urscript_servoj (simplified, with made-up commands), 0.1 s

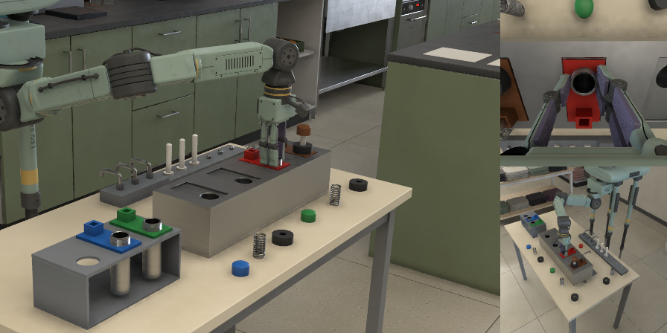R joints 2 110 -95 71 -70 92 69, 733 341 138, 1 0 -100, -1 -100 0, 35. Torso joints 596. Base. Camera 1713 -1282 753, -51 80 -32, 83 56 5
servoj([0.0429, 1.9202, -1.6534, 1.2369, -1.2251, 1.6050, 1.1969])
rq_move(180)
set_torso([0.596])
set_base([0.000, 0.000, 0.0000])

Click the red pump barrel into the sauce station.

servoj([0.0431, 1.8970, -1.6706, 1.2483, -1.2353, 1.5848, 1.2004])
rq_move(254)
set_torso([0.595])
set_base([0.000, 0.000, 0.0001])
